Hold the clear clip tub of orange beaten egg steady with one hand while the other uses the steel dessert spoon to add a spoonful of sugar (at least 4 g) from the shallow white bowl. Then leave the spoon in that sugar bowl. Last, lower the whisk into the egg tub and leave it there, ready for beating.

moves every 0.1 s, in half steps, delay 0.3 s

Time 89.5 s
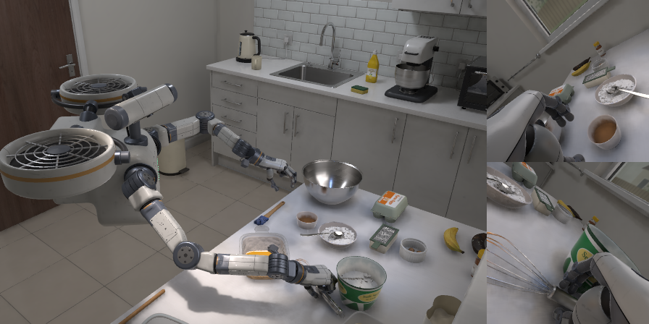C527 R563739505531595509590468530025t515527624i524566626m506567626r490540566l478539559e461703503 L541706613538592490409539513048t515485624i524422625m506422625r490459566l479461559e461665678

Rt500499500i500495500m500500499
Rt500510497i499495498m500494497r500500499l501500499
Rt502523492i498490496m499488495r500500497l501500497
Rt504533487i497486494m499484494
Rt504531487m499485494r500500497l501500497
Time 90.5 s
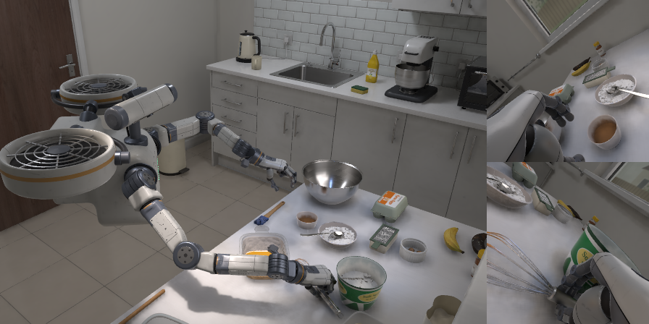C527 R563739505531595509590468530014t515531624i524559625m506561625r490540562l479539556e461703503 L541706613538592490409539513048t515485624i524422625m506422625r490459566l479461559e461665678

hold
hold
Ri496485494r499501498l500501498
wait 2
R500498500t504529488r500502499l500501500
R497490499500502500500
R492476497500504500500
R489464496500506500500
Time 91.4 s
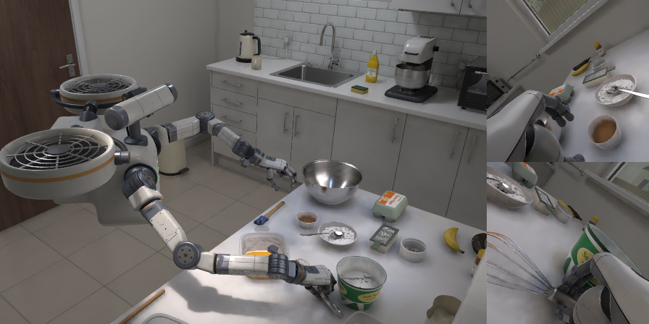C527 R563739505531595509590468530014t515532624i523559625m505561625r490541556l478541551e461703503 L541706613538592490409539513048t515485624i524422625m506422625r490459566l479461559e461665678

R488452497500508500500
R485444496500508500500
R485442496500508500500
R488446497500508500500
R492460497500506500500
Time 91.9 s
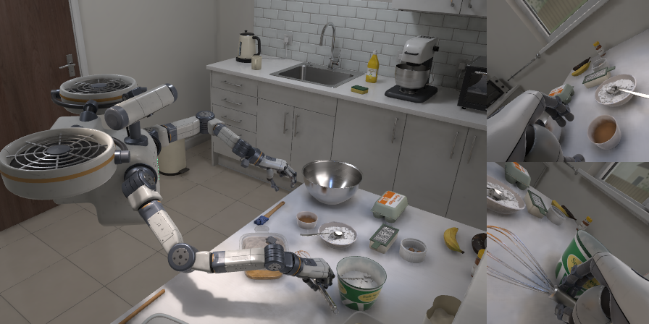C527 R560731504532595507591468525014t516531624i523559626m505560625r490543556l478542551e458702499 L541706613538592490409539513048t515485624i524422625m506422625r490459566l479461559e461665678

R495474498t502529488
R498488501
hold
R500500500
hold
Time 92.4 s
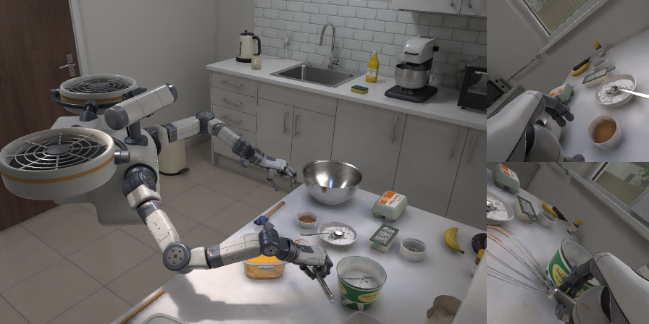C527 R558720503532595505592468521014t516531624i523559626m505560625r490543556l478542551e456699495 L541706613538592490409539513048t515485624i524422625m506422625r490459566l479461559e461665678

R500498500
R496490502499498498500
R492478506494494496500
R479466516487488495500
R464456528481480491500t501529488
R448456544474470488500
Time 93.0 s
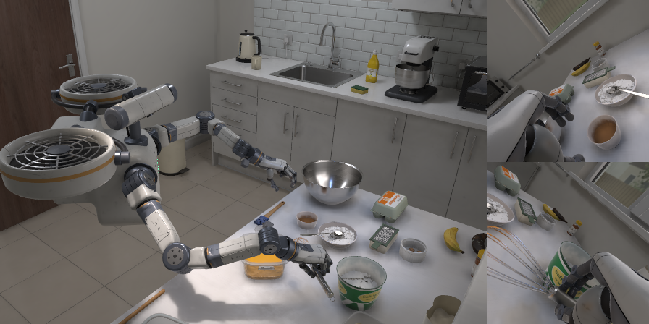C527 R557718504533594505592467522014t516531624i523559626m505560625r490543556l478542551e455699495 L541706613538592490409539513048t515485624i524422625m506422625r490459566l479461559e461665678

R434462557469464486500
R427470565466460485500
R425480566465460486500
R433496560470466488500
R446512549477472489500
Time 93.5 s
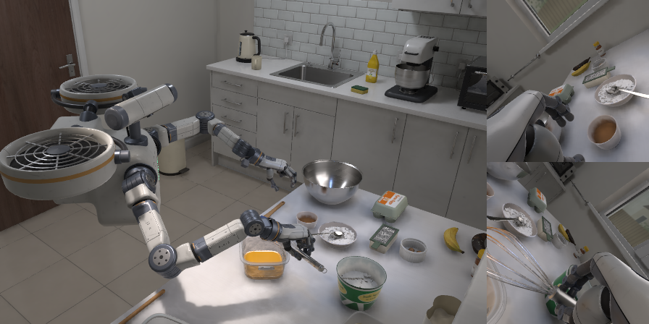C527 R545707514543590493579466551014t515531624i523559625m505561625r490543556l478542551e447696488 L541706613538592490409539513048t515485624i524422625m506422625r490459566l479461559e461665678

R461532534483482492500
R475548523490492493500
R483552517496496495500
R490546511496498497500
R494532505496500497500
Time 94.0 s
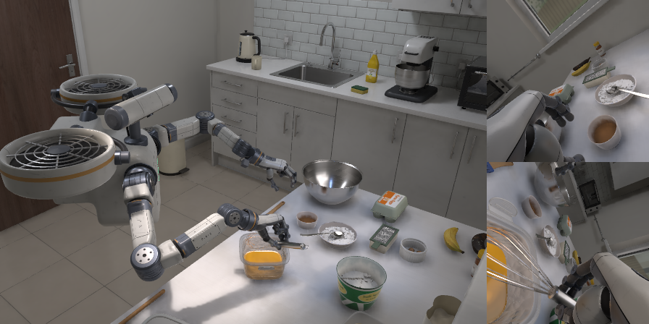C527 R531710527555582484560474575014t515531624i523559625m505561625r490543556l478542551e436692482 L541706613538592490409539513048t515485624i524422625m506422625r490459566l479461559e461665678

R495522504
R496510502
hold
R500500500t500528488
hold
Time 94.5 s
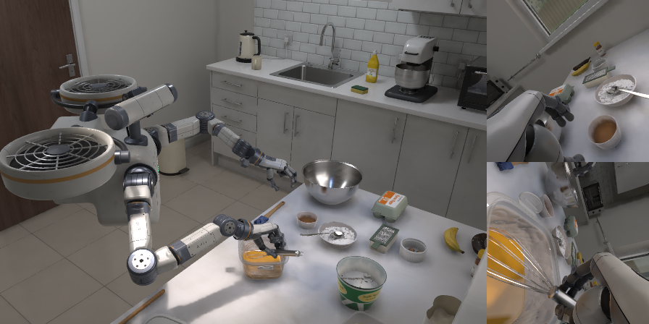C527 R529719529558580482559474577014t515531624i523559626m505561625r490543556l478542551e432697483 L541706613538592490409539513048t515485624i524422625m506422625r490459566l479461559e461665678

R500500500
R500504500
R500506500
R500508500
R500510500
